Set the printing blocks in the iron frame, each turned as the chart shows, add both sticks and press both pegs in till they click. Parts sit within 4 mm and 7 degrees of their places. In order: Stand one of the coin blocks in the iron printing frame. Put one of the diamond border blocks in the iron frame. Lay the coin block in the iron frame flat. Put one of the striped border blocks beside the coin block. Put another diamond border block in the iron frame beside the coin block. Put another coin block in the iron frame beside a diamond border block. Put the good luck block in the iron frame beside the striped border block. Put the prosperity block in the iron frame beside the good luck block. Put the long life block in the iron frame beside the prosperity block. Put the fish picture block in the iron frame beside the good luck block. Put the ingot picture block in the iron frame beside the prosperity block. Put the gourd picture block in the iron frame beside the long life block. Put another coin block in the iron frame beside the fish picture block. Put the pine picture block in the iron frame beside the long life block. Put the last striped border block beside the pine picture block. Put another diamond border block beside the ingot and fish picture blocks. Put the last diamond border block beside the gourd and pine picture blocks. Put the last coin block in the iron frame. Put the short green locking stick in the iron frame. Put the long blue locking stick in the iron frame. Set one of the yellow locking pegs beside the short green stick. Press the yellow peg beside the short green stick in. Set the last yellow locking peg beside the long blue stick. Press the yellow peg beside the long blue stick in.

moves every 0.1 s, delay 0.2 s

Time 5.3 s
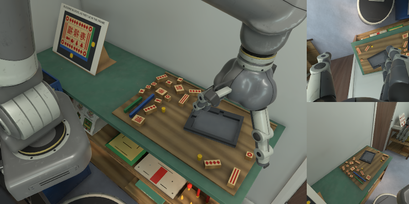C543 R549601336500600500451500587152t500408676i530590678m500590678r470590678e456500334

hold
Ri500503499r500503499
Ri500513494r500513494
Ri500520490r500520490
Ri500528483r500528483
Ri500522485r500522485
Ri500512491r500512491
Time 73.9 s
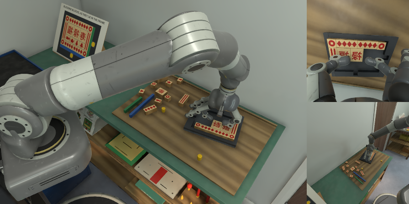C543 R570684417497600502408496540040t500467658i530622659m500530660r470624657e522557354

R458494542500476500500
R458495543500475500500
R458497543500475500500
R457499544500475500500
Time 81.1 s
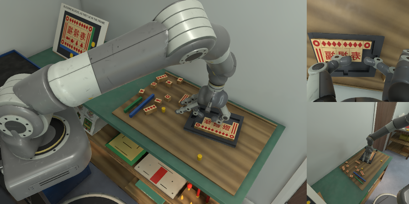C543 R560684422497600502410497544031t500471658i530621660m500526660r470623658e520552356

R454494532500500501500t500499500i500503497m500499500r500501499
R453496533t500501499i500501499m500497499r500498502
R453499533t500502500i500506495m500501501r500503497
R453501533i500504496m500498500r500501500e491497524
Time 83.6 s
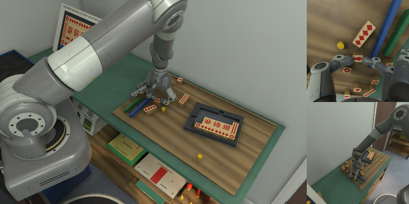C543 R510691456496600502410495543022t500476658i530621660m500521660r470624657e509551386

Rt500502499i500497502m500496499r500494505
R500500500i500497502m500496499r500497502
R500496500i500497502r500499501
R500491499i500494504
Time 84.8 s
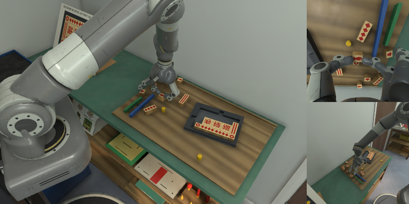C543 R518681452497600503429496570022t500476658i530608669m500521660r470616665e507542381

R531499484500537500500
R530499484500536500500
R530499485500536500500
R531499484500536500500
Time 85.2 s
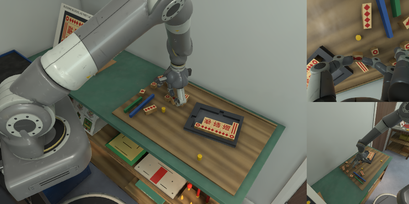C543 R532680446499600504478495597022t500476658i530608669m500521660r470616665e508541377

R530499484500536500500
R530499485500536499500
R530499485500536499500
R530500485500536500500
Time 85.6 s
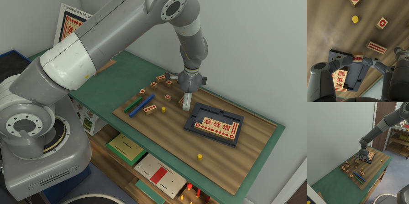C543 R546680439501600504534496594022t500476658i530608669m500521660r470616665e508541376

R531500485500536500500e504505500
R531500485500536499500e504506501
R530501484500537499500
R529502485500536500500
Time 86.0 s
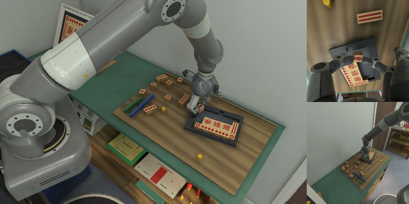C543 R560680432504600503579495561022t500476658i530608669m500521660r470616665e509543377

R530501486500536500500
R531501485500536500500
R530501485500535499500
R528501486500533499500
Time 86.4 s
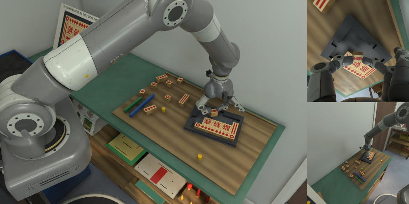C543 R573680426504600500600496507022t500476658i530608669m500521660r470616665e511548379

R523502489500528500500
R518501491500522499500
R513501493500515499500
R508500496500508499500
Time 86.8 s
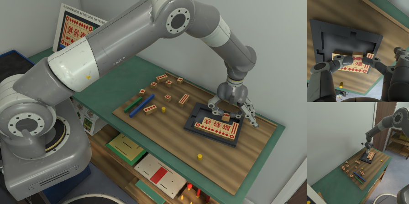C543 R584681420504600498593496464022t500476658i530608669m500521660r470616665e513553381

R503502498
R501503500500501500500
R500502500
hold
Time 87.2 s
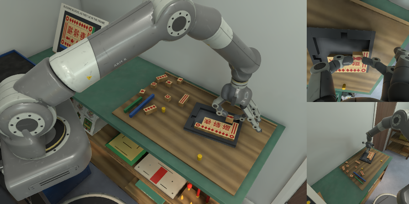C543 R586682419504600498590496456022t500476658i530608669m500521660r470616665e514555381

hold
hold
R500508500
R500515500
R500515500
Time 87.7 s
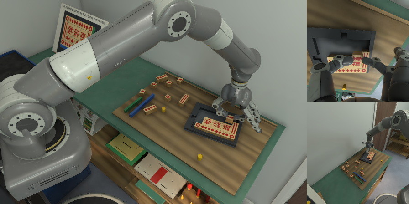C543 R586682419504600498590495456022t500476658i530608669m500521660r470616665e514556382

R499511500
R500507498
R501503497t500501499m500497499
R501500497t500501500m500499500
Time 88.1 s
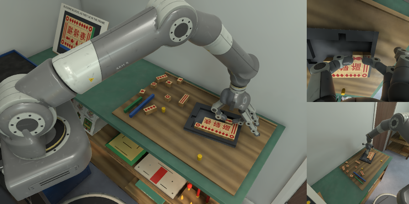C543 R586688419504600498590496456022t500476658i530608669m500521660r470616665e515559382

Rt500499500m500501500
Rt500498500m500503500
Rt500497500
Rt500498500m500503500
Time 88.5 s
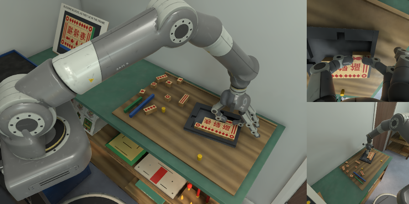C543 R586689418504600498590495456022t500475658i530608669m500521660r470616665e515559382

hold
R500498500
R500493500
R499487501500501500500t500502500i500517487r500509492
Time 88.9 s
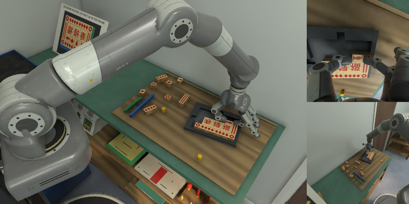C543 R586688418504600498590495456028t500473658i530608669m500524660r470616665e515559382

R494489507500505500500t500503499i500514490m500497499r500507494
R487494516500510500500t500503500i500514489m500497500r500508493e493493509
R477495529500519500500t500502499i500504497m500497499r500504496e487492520
R468493540500527500500t500502500i500496504m500498499r500500499e480491530
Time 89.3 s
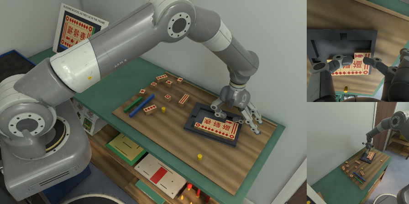C543 R583684422504600498586496449024t500475657i530621659m500522660r470620661e513555384

R462494546499530500500t500499500i500501499m500499500r500503497e475493535
R461496547499531500500t500501500i500497503m500497500r500502498
R462497547500532500500t500500501i500503497m500501501r500503497
R462498547500532500500r500503497
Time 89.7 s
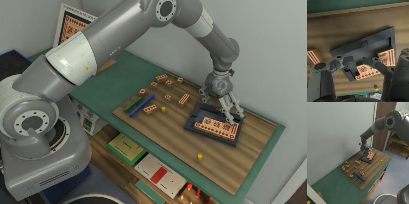C543 R567682441503600496555495417021t500476657i530620661m500520659r470618662e502552398

R461499547500532500500r500503497
R461501547500531500500i500505496r500505496
R462502546500531500500
R462503546500531500500
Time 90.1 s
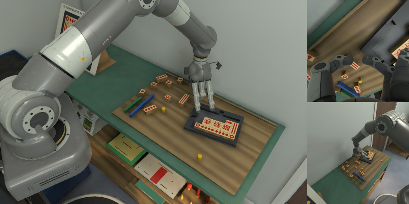C543 R550681462501600495508495400022t500476658i530622660m500521660r470616664e490553413

R463505545500531500500i500501499r500505496e477515524
R465505542500529500500r500505496
R470505535500524500500
R476505528500519500500
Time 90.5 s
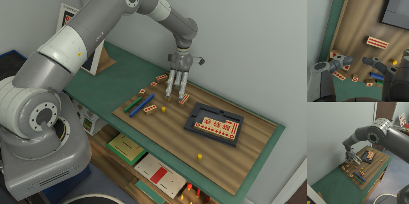C543 R533683481498600495461495408022t500476658i530625657m500522660r470623659e479560424

R485504519500513500500r500502498
R491503511501507500500
R496502505501503500500
R499503501
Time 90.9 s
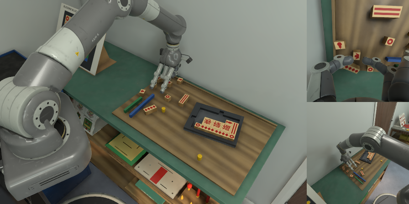C543 R525685491497600496442495419022t500476658i530625657m500522660r470623659e473565429

hold
R500501499
hold
R500500500
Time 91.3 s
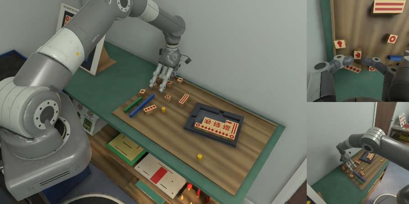C543 R525686491497600496442495419022t500476658i530625657m500522660r470623659e473565429

R500501500
R500507500
R500512500
R500512500
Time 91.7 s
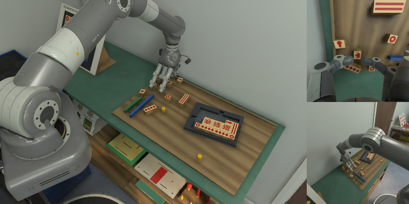C543 R525687491497600496442495419022t500476658i530625657m500522660r470623659e473566429

R500508500t500505499m500496500r500502498
R500505500m500495500
Rm500495500
Rt500499500m500499500
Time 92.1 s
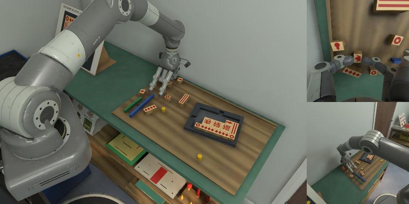C543 R525691491497600496442495419017t500479658i530625657m500519660r470622659e474569430

Rt500500499i500497502m500497498r500501499
Ri500494505m500496498r500498502
Rt500501499i500493506r500496503
Ri500492506r500496503
R500496499i500492506r500497502
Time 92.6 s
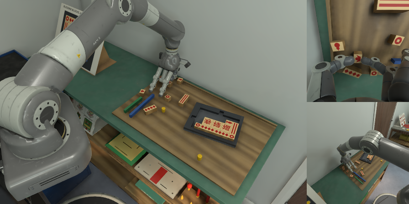C543 R525691491497600496442495419017t500479657i530620661m500518660r470619662e474569430

R500491499i500493505
R500484500t500502499i500494504r500502498
R500480499
R503480496500495501500
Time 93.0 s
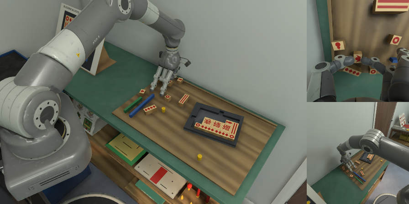C543 R525688491497600496442495419016t500479658i530611667m500518660r470611668e473566429

R507485491500488501500
R513491485500479500500
R517496478499471500500i500499501
R519498475499466500500
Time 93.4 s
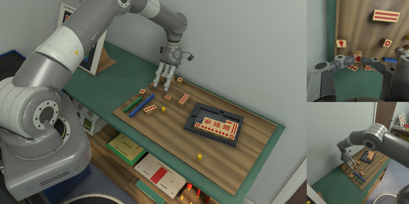C543 R528681487498600496458495409016t500479658i530609668m500518660r470610669e475560426

R520499474500465500500
R520498475500465500500
R519498474500465500500e521489481
R519498475500465501500
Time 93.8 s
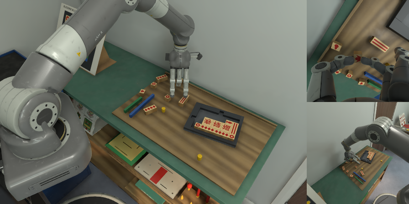C543 R537680476501600495511495401016t500479658i530609669m500518660r470610669e482555419

R520499474500465501500
R520499474500466500500
R519499475500465500500
R519500475500465500500
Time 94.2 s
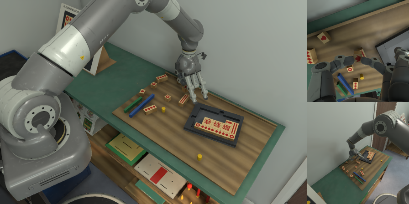C543 R546680465503600496561495421016t500479658i530608669m500518660r470610669e491550410

R520500474500465500500
R520500474500465500500
R520500474500465500500
R520500474500466500500
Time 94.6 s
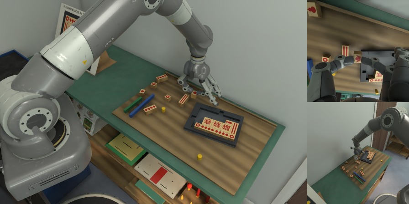C543 R555680453505600498593495465016t500479658i530608669m500518660r470610669e498548400

R520500474500466500500
R520500474500465500500
R520501474500465500500e520504469
R520502474500465501500
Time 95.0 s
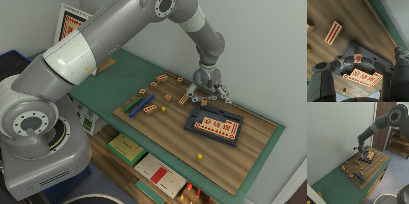C543 R564680442506600501598494518016t500479658i530608669m500518660r470610669e506547388

R520501474500465501500
R519501475500466500500
R518501476500468500500
R515502480500473500500
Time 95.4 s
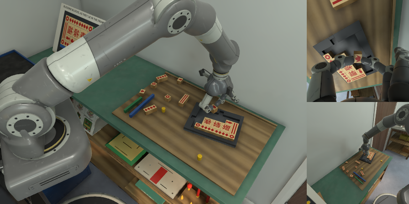C543 R573680431504600503574495567016t500479658i530608669m500518660r470610669e514550375

R512502484500479500500
R509500490500485500500
R505500495500491500500
R502503497
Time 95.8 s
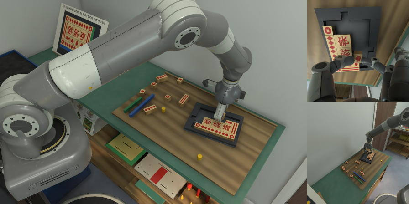C543 R579681424502600505547495588016t500479658i530608669m500518660r470610669e518553368

R500504499
R500502500500500499500
hold
R500499500500500500500
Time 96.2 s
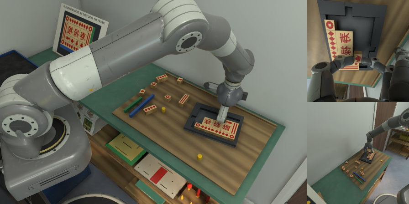C543 R579682423503600505544495590016t500479658i530608669m500518660r470610669e518554367

hold
hold
R499506500
R499512500500499500500
R500514499
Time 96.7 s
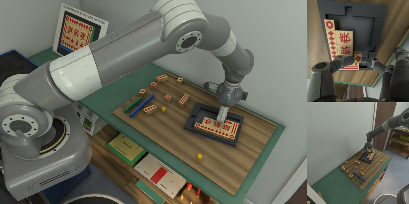C543 R579682423503600505544495590016t500479658i530608669m500518660r470610669e518554367

R500511499
R500507498
R501502497m500498499r500505497
R501500497t500501500m500499500r500502499
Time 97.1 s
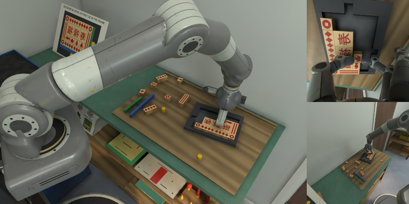C543 R579688423502600505543495590016t500479658i530608669m500518660r470610669e520558368

R501499499t500499500m500501500r500499500
R500499500t500497500m500502500r500498501
Rr500498502
Rt500498500i500507495m500502500r500505496
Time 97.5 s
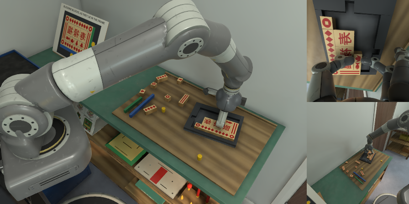C543 R579688422502600505543495590017t500478658i530608669m500518660r470610669e520557367

Ri500511492m500502500r500511492
R500499500i500513490r500512490
R500494500i500510492r500510492
R499489501
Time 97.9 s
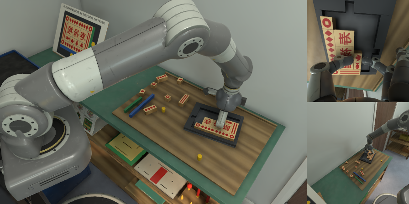C543 R579688422502600505543495590022t500476657i530616664m500521660r470617664e520557367

R495490508500495500500i500504497r500505496
R490494518500489500500r500504496
R482495534500480500500
R475494547500472500500
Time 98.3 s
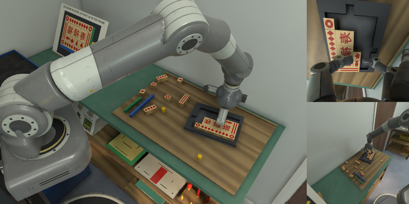C543 R578684424502600505538494592022t500476658i530625657m500521660r470623659e518555368

R472495554499468500500
R471496555499467500500e496512525
R471498555500467500500e496514526
R472498555501467500500e494516531
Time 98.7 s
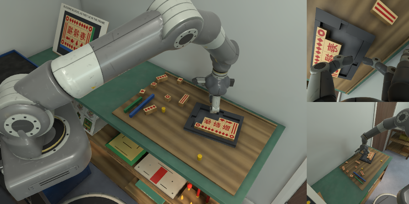C543 R567682445500600505496495600022t500476658i530625657m500522660r470625657e516558379

R471501556500467500500e491520535
R470503556500468500500
R472504554500469500500
R473505551501470500500
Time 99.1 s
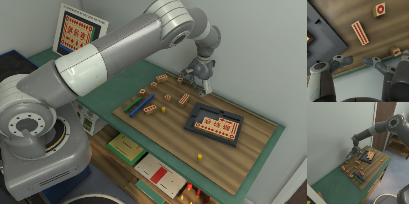C543 R553682470497600504447495584022t500476658i530625657m500522660r470625657e512566393

R477506543501474500500
R483505534500479499500
R489504523501486499500
R493503513501493500500
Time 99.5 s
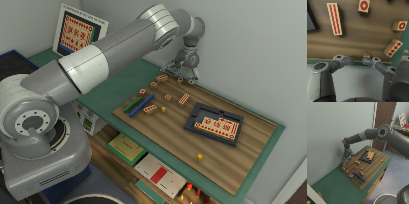C543 R542684491495600502416495554022t500476658i530625657m500522660r470625657e504578408

R497503505500497500500
R500503502
hold
hold
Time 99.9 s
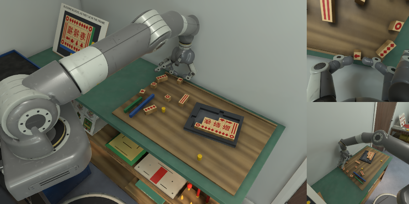C543 R539685496495600502411495545022t500476658i530625657m500522660r470625657e502581411

hold
R500507500
R499513500
R499513500
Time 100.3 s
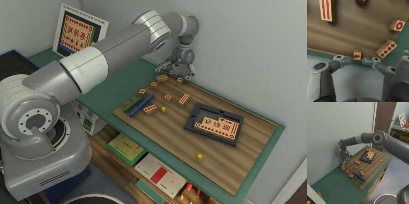C543 R539687496495600502411495545022t500476658i530625657m500522660r470625657e502582412

R500508500501500500500t500504500m500496500
R500505499t500505500m500495500
hold
Rt500504500m500496500
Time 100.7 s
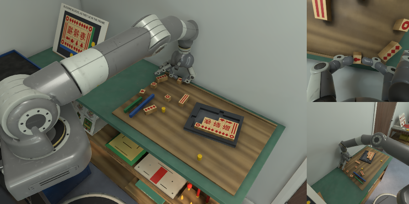C543 R539691496495600503411495545017t500478658i530625657m500519660r470625657e502585412

Rt500500499i500499501m500497498r500498502
R500501500i500496504r500494505
Ri500494505m500497498r500493506
R500500500t500501499i500493506r500492506
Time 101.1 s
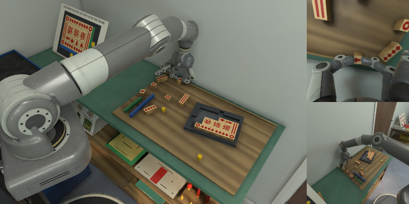C543 R539691496495600503411495545016t500479658i530624658m500518660r470623658e503585412

R500496500i500494505m500497499r500492506
R500491500i500495504r500492506
R500484500i500498502r500494505
R500479499500501500500
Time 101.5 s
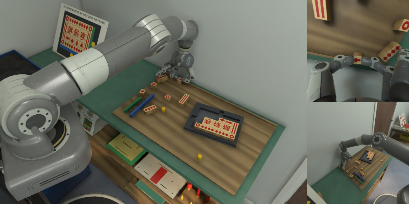C543 R539690496495600503411495545016t500478657i530616664m500518660r470613666e503583411

R500480494500506500500
R500485488500513500500t500502499r500500499
R500491480500523501500e510477482
R499496473500531501500e511474477
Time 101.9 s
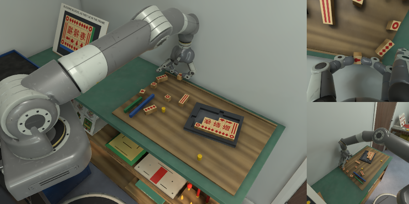C543 R539682493496600503416495554016t500478657i530614666m500518660r470610669e504574408

R498498469500535500500i500501499r500498501e509471476
R498498468500537500500
R498498467500538501500
R499499468500538501500
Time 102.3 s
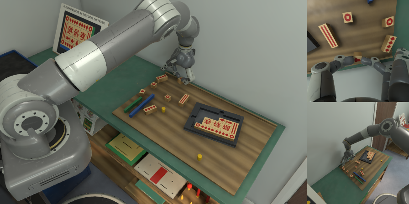C543 R539680481498600505454495589016t500478657i530612667m500518660r470609669e508562398

R500499470499538501500
R502499473499537501500
R506499477500537500500
R509499479500537500500
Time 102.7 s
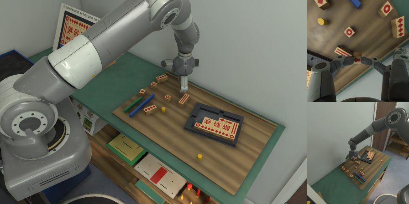C543 R539680467501600505512494599016t500478657i530611668m500518660r470608669e506551392

R511499482499537501500
R512499485499537501500
R513500485499537500500e496495501
R513499484500537499500e496495500
